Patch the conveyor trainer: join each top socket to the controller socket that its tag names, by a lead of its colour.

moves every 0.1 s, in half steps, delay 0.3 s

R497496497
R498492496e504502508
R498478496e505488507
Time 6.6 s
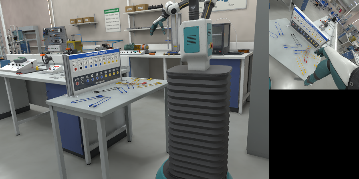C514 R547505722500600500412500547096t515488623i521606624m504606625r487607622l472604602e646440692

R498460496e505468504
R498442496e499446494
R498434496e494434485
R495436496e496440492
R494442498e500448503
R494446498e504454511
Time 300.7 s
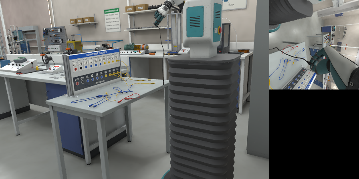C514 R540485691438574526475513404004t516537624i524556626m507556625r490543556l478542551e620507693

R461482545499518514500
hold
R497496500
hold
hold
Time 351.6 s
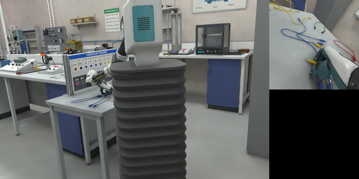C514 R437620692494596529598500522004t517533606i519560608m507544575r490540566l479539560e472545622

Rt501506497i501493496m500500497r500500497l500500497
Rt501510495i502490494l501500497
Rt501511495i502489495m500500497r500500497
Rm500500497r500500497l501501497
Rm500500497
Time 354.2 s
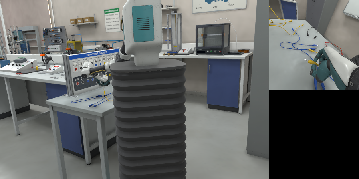C514 R433600687497591541600499509001t518535606i519556608m507545563r490543556l478542551e478544627

R486490486504486501500
R492494494t501505498
R498496499500498500500
hold
hold
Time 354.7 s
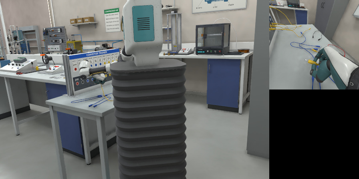C514 R427595683489587548597498525001t517535606i519556608m507545563r490543556l478542551e481547624

hold
B499499500
B498496500
B495491500
B492485500
B488480500
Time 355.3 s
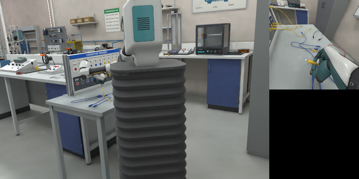C514 R427595683489587548597498526001t517535606i519556608m507545563r490543556l478542551e482547624

B486476500
B484473500
B483470500
B481467501
B479464501
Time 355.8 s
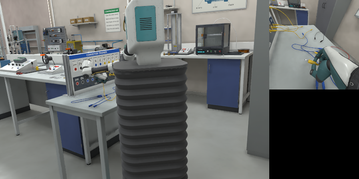C514 R431595692489587547597498526001t517535606i519556608m507545563r490543556l478542551e485547633

B478463500
B478463500
B479463500
B479463501
B480464500
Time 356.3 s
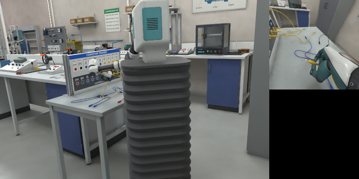C514 R439595709489587547597498526001t517535606i519556608m507545563r490543556l478542551e494547651

B481467500
B483470500
B484473501
B487477500
B489482500
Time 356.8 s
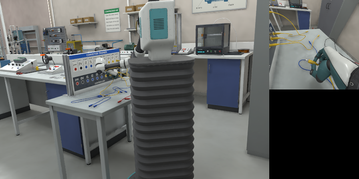C514 R449595729489587547597498526001t518535606i519556608m507545563r490543556l478542551e503547670

B492487500
B495491500
hold
hold
hold
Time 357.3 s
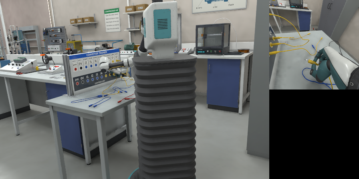C514 R454595740489587547597498526001t518535606i519556608m507545563r490543556l478542551e509547682

hold
hold
hold
R501498506502494504500
R501498511507486508500
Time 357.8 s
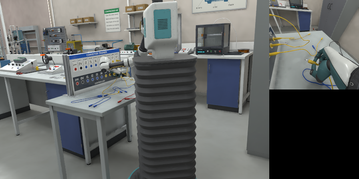C514 R454595741489587548597498526001t517535606i519556608m507545563r490543556l478542551e509547683

R501500518510478513500
R500502523510472516500
R497502526509466518500
R496506525508464519500
R492512517502462520500i501494497
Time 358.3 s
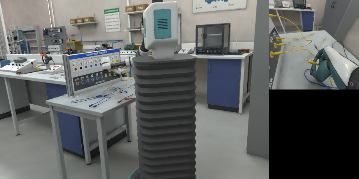C514 R454595743482585549594501533001t517535606i519556608m507545563r490543556l478542551e514547685

R487520507498462519500
R476520501494464521500t501507497i502493496
R467516499491468521500t501508496i502492495
R473510501492474509500t501509496i502491495
R484504507498478493500t501511495i501490494
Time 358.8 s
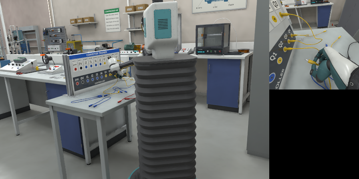C514 R451598748456579543580513559001t518535606i519556608m507545563r490544556l478542551e528542692

R495498516502482476500t501509496i501491495
R497490526504482467500t501505498i500494497
R491482539505484463500t501504498i501495497
R488480550502484463500i500495497
R484482546497488469500t501505498
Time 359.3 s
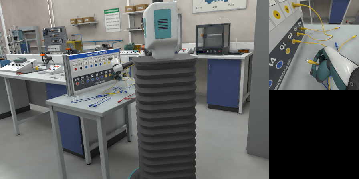C514 R446601750447579529565517574000t517535605i519556607m507545563r490544556l478542551e530539695

R485488534493492477500
R489494517496496486500
R496496505
hold
hold
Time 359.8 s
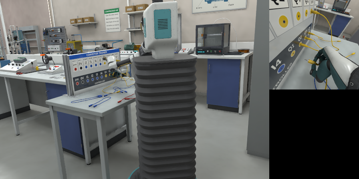C514 R444599759465590524559501581001t518535606i519556607m507545563r490544556l478542551e518539694

hold
R491498511502500501500
R481500521502502501500
R471500526
R470498522
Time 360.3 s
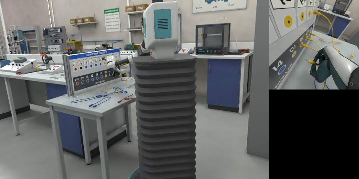C514 R444599760469592523558500581001t518535606i519556607m507545563r490544556l478542551e516540693

R474496520502500501500
R479496514
hold
hold
hold
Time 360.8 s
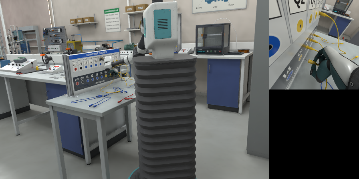C514 R438599766468592523559500581001t518535606i519556607m507545563r490544556l478542551e506540690

hold
R501496498
hold
R497494500
R494494501
R492494504
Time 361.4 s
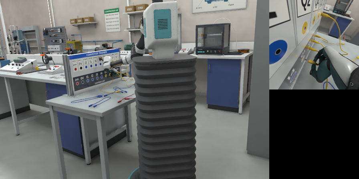C514 R436599767468592524559500581001t518535606i519556607m507545563r490544556l478542551e503540689

R493496502
hold
hold
hold
hold
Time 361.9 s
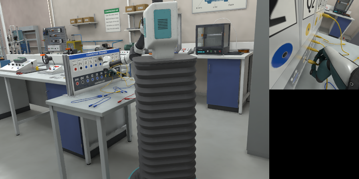C514 R435599768468592524559500581001t518535606i519556607m507545563r490544556l478542551e500540688

hold
R501494498
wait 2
R501492498
R500492500
R497490500500500503500
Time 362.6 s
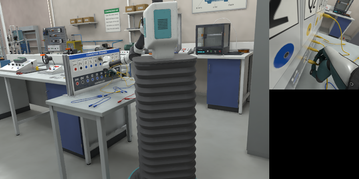C514 R435599768468592524559500581001t518535606i519556607m507545563r490544556l478542551e499539688

R497492500503500505500
R494492501507500511500t501506497i501494497
R493496502508500512500t501507497i501493497
R490496502508500512500t502508496i502492496
R490496502507500508500t502509496i502491495
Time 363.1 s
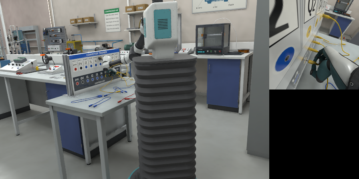C514 R434598768466591524559500581001t517535606i519556607m507545563r490544556l478542551e500539688

R490494502t503510495i502489494
Rt503512494i502489493
Ri502489494
hold
hold
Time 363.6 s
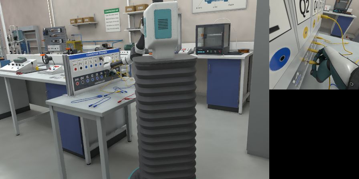C514 R433598770460587529559500581000t516535605i519556607m507545563r490544556l478542551e501540688

Rt505518489i504483489m500500501r500499501
R494496501t506525483i506477483
R490494502t506526482i506477482
R489494504i506476482m500500499
R489494504r500501499
R489494504t507526482
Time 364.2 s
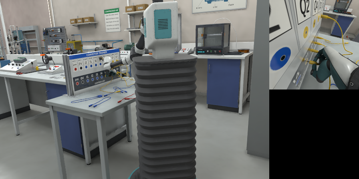C514 R433598770460587529559500581000t516536605i519556607m507545564r490543556l478542551e501540688

hold
hold
R489494504
R488494506
R487494507
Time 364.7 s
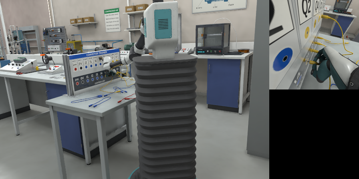C514 R433598770460587529559500581000t515536605i519556607m507545563r490543556l478542551e499540687

R484494507
R482494509
R478494511
R477492510500498503500
R478492511
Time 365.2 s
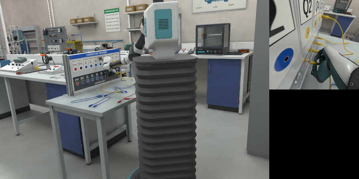C514 R432598770461587529559500580000t514536605i519556607m507545563r490543556l478542551e498540687

R480490509t508525484
R480490509
hold
hold
hold
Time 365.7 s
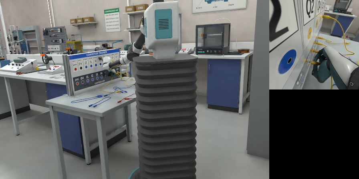C514 R431598771460587529560500580000t512537604i519555607m507545562r490543556l478542551e495539686

R487492503
R492492501t509519490i504482488m500500503r500499502l501499501
R497492497t507506498i501495496m500499506r500499504l501498505
R502492494t506497502i499505501m499499510r500496507
R506494492t506495502i499506501m499499508r500498508
R512496489t505495502i499506501r500499506
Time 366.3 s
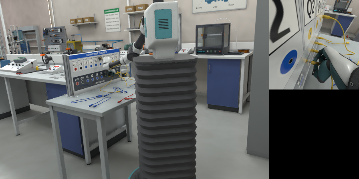C514 R431598771460587530560500580000t511537604i519555607m507545563r490543556l478542551e496539686

R517500485t504496501m500500503r499501505l500500502
R518500484t501499501i500501500m500500502r499500504
R518500484500498500500t499501500i500499500
R516498487l500500501
R513500490r500500499
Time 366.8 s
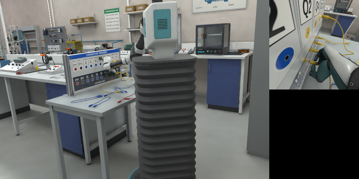C514 R432598769459587529559500581007t518531607i518563608m506543573r490540566l479540556e502540688

hold
Rr501500498l500499501
R500496497
Rm500501500
Rl501500501
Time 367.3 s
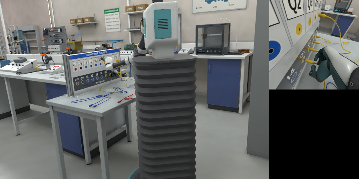C514 R436599767459587529558500581006t517532607i518562608m506543574r490540567l478540558e508541689

hold
Rt500504500i501495500
R501496496
R501496493t500504500i501494500
Ri500494500
Ri500495500
Rt500498499i500499499
R500494497t501504497i502494496m500500499r500500499l500500499
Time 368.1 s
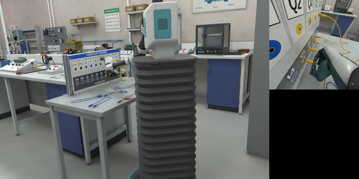C514 R435599767459587529558500581000t517536607i519558608m506544574r490540566l479539560e508541689

R497494500t501510494i502489493m500500497r500500497l500500497
R494494501t502515492i503485491
R487494503t502515492i502485490m500500497r500500497l501500497
R482492503t501514492i501486490m500500497r500500497l501501498
R481492505m500500497l501501498
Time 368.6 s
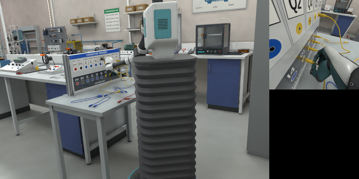C514 R436599767460587529558500581000t518537605i521554608m506544573r491540565l479539559e508541689

R479492506i503486491m500500497r500500497l500500498
R478492508m500500497l500500498
R475490508t503512495m500500497r499500497l500500498
hold
Rt503513494i503486492m500500497r500501498l500501498
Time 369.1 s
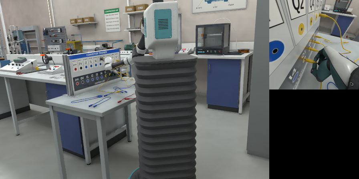C514 R435599767460587529559500581000t517540603i519552607m506545569r491540561l479540555e504541688

Rt504513493i503486491
Ri503485490
Rt505515491i504485489r499501499l500501499
R487482500i504484488
Rr499501499
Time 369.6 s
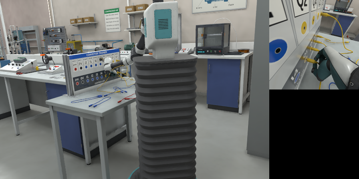C514 R433600768460587529559501581000t515542605i519550607m506545563r490540558l479541552e502541687

Rr500502499
R490482500t504513491i503486489r500501500
R493482497t503505496i501496495m500499505r500500502l501499503
R494482495t503495500i499508499m500499509r500498507l501497505
R497482495t503491501i499512500m500499510r500498508l500498504
R501484496t503490502i499510500m500499509r500499506
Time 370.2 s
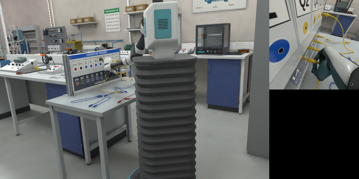C514 R433600768459587528558501581000t515542606i519550608m506545563r490542556l478542551e502541687

R505488497t500493501i499506499m500500507r500500504l500500502
R510494498t500498500
R511496499m500501505
R510496498i500499500m500501504l500500502
Ri500498500
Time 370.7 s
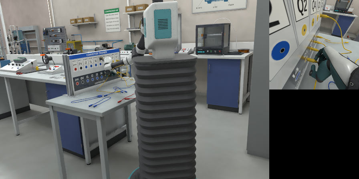C514 R433598767459586529558500581007t518532607i518563608m506543573r490540565l478539557e504541688

Rm500501500
Rm500500498l501500501
Ri500499500
Rt500504500i501495500m500499498
hold
R503494500i501495500
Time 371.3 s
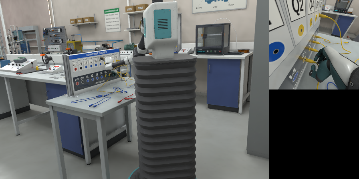C514 R435598767459587529558500581006t518532606i518562608m506544576r490540566l479539559e507541689

Ri500495500
Rt500502500i500495500
Ri500495500
R498496499t500501498i501497498
Rt501507495i502492494m500500498r500500497l500500498
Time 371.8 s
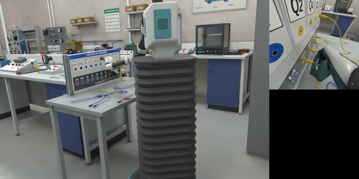C514 R435598767459587529558500581000t518536606i519556608m506543574r490540566l479539559e507541689

R494496501t502516491i504485490m500500497
R490494500t502517491i503484490m500500497r500500497l501500497
R486492502m500500497r500500497
R483492502m500500497r500500497l501501498
R479492504m500500497r500500497l500500498
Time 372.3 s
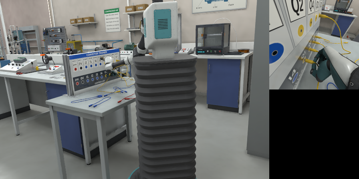C514 R435598768460587529558500581000t517537605i519553607m506543572r490540564l479539558e507541689

R478492505m500500497r500500497l500500498
R477492507
Rm500500497r500501497l500501498
R476490504
hold
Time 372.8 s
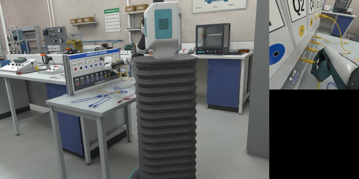C514 R435598768460587529559500581000t516539605i519553607m507543567r490540560l479540554e504541688

Rm500501498r500501498l500501498
hold
hold
R487488500m500501499r499502499
R493490497
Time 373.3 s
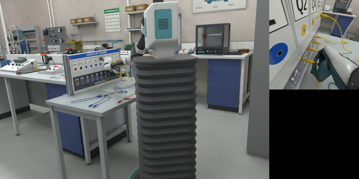C514 R434599768460587529559500581000t517539605i519553607m507544564r490541557l478541552e502541687

R497492495
R501492493
R501492493
hold
hold
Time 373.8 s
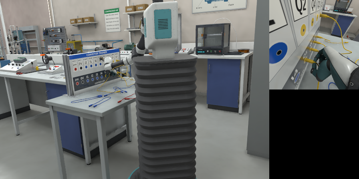C514 R434599768459587529559500581000t517539605i519553607m507545563r490543556l478541551e504541688

R501492496
hold
Rt502513492i503486491m500500501r500500501l500500501
R500492497t501504497i501495496m500499505r500500503l501499503
Rt500495501i499506499m500498506r500498507l501498507
Rt500491501i499510500m500499509r500497508l500499505
R503490497t500491501i499510500r500498506l500499503
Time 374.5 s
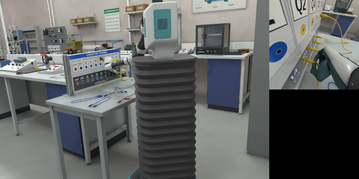C514 R434599768459587529558501581000t518539605i519553607m507545563r490543556l478541551e505541689

R504488495t499494501m500500505r500499503l500500502
R507482495t500498500i500502500r500500502
R508476493
R516468487504498495500t500501500i500499500l501500501
R521462474509492489500
